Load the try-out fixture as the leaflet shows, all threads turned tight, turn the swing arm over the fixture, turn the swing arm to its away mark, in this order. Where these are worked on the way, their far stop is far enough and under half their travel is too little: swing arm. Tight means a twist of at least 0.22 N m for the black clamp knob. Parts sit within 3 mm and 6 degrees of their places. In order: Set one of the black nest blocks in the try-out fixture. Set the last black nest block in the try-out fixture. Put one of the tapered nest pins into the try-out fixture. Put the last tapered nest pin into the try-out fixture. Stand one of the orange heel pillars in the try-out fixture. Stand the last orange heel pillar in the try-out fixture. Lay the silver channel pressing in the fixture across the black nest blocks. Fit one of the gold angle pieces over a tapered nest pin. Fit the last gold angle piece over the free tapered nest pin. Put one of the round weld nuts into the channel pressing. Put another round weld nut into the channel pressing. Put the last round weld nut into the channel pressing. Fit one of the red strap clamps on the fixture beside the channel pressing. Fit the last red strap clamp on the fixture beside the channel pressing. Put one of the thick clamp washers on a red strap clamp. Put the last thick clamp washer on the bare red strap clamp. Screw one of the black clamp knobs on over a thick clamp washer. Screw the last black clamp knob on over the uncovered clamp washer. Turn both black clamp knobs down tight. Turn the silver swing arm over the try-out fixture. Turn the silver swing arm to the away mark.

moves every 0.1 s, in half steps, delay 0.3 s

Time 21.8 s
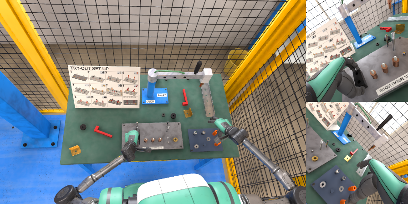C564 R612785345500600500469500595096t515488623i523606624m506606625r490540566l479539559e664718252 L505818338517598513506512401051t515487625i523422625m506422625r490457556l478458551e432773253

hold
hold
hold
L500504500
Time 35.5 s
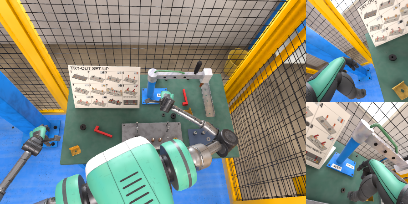C564 R534790387500600500509500600048t515504624i515589625m506544575r490540566l478539560e611748318 L384791326501600500538500407068t515494624i524412625m506411625r490460566l478461560e378719225

hold
hold
hold
hold
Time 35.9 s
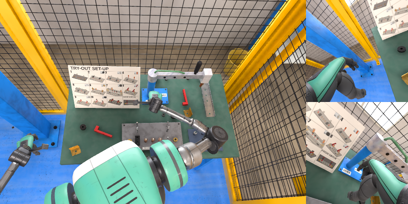C564 R522790386500600500504500600048t515504624i515589625m506544575r490540566l478539560e599748322 L375791317501600501543500410068t515494624i524412625m506411625r490460566l478461560e373719213

hold
hold
hold
R523536535517502517500e533432491
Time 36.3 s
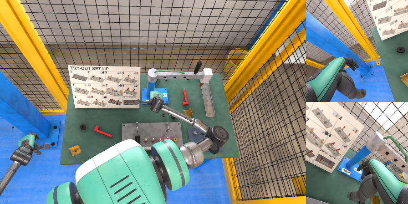C564 R523790386499600500504500600048t515504624i515589625m506544575r490540566l478539560e600748322 L375791317501600500543500409068t515494624i524412625m506411625r490460566l478461560e373719213

R541566564532504534500e543378494
R536564570534504541500e525414497
R526546570531508541500e508500484
R529536572532508537500e500566462
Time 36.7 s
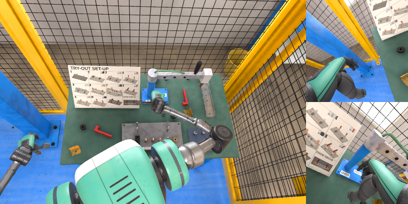C564 R528797394488599512507489599048t515504624i515589625m506544575r490540566l478539560e605736321 L376791317501600500542500409068t515494624i524412625m506411625r490460566l478461560e373719214

R535532577536508532500e488604449
R542536588540504530500
R544542601541500528500
R535554606526500531500
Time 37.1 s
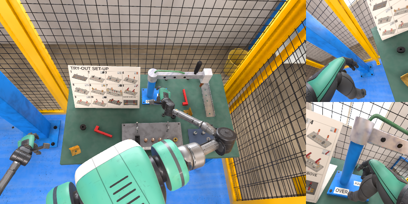C564 R533804411463586536518469593048t515504624i515589625m506544575r490540566l478539560e605746315 L376791317501600500543500409068t515494624i524412625m506411625r490460566l478461560e373719213

R517560609505500535500
R494548593489500535500
R483532569476504532500
R483522553470506527500
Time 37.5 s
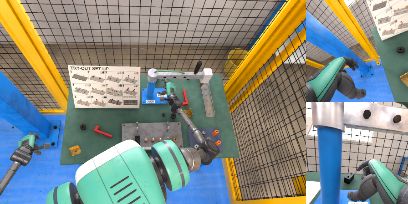C564 R538813435445567549527459587048t515504624i515589625m506544575r490540566l478539560e588770315 L376790317501600500542500409068t515494624i524412625m506411625r490460566l478461560e373719213

R489516542472506521500
R492512532475506518500
R488514524475506515500
R494512521479506514500
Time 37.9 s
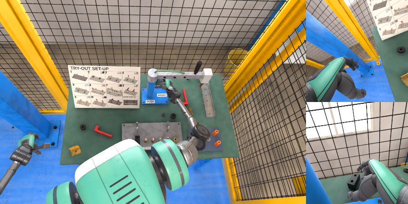C564 R533818447433563539534480592048t515504624i515589625m506544575r490540566l478539560e583764329 L376791317501600500543500410068t515494624i524412625m506411625r490460566l478461560e373719213

R500506513
R499502504496500502500
R498502499
hold
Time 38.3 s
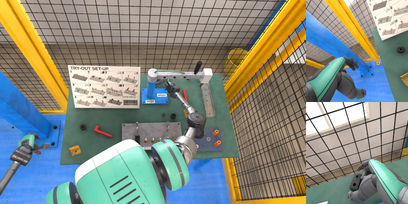C564 R532820452427561532539499592048t515504624i515589625m506544575r490540566l478539560e577753342 L376791317501600500542500409068t515494624i524412625m506411625r490460566l478461560e373719213

hold
hold
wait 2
R498502499
hold
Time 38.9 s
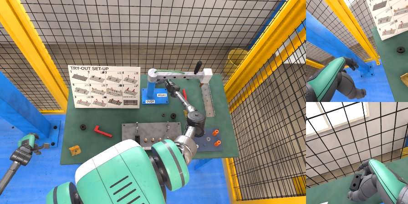C564 R532820452427561531539500592048t515504624i515589625m506544575r490540566l478539560e577753343 L376791317501600500542500409068t515494624i524412625m506411625r490460566l478461560e373719213

hold
R502518501
R502532501498502499500
R502530501
R502518501
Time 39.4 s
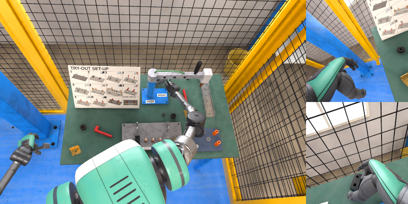C564 R531820452427561531539500592048t515504624i515589625m506544575r490540566l478539560e577753343 L376791317501600500542500409068t515494624i524412625m506411625r490460566l478461560e373719213

R500510500
hold
hold
Rt500503500i500496500
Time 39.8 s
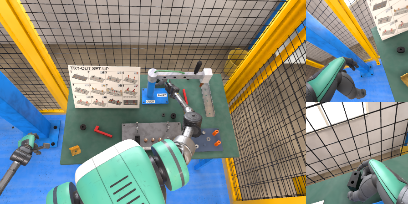C564 R532826452427561531539500592048t515504624i515589625m506544575r490540566l478539560e573756343 L376791317501600500542500409068t515494624i524412625m506411625r490460566l478461560e373719213

Rt500509500i500491500
Rt500512500i500487500
Rt500512500i500489500
Rt500501500i500497500l501500499
Rt500512499i501486499m500500497r500501498l501500498
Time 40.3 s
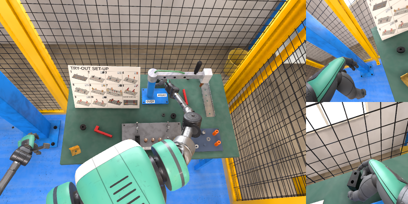C564 R532826452427561531540500592042t515507624i515585625m506544575r490540566l478539560e573756343 L376791317501600500542500409068t515494624i524412625m506411625r490460566l478461560e373719213

Rt502524496i503474495r500500497l501500497
Rt502530493i503469492m500500497
Rm500500497r500500497l501500497
Rt503534491i504466490m500500497r500500497
Rm500500497l501501498
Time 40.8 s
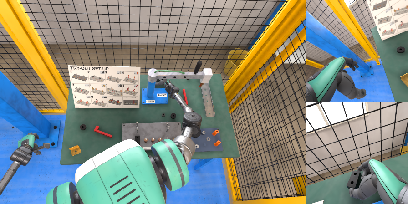C564 R532826452427561531540500592033t515514624i515579626m506544572r490540565l479539558e573756343 L376791317501600500542500409068t515494624i524412625m506411625r490460566l478461560e373719213

Rm500500497r500500497l500500498
hold
R501500498t502532492i504468491m500500497r500501497l500500498
R505488494504500501500t502531493i504469492m500500497l500501498
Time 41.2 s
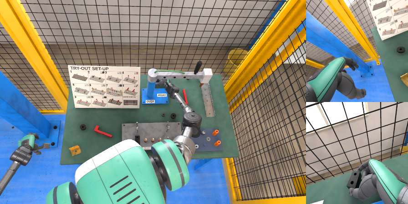C564 R532826452427561531540500592032t515514624i515579625m506544568r490540561l479540555e573756343 L376791317501600500542500409068t515494624i524412625m506411625r490460566l478461560e373719213

R511474483509498502500t502530493i504470492r500501498
R518470468512496504500t503528494i504471493m500501498r500501498l500501499
R525476453516496505500t504527495i503473494l500501499
R528480443518494507500r500501499
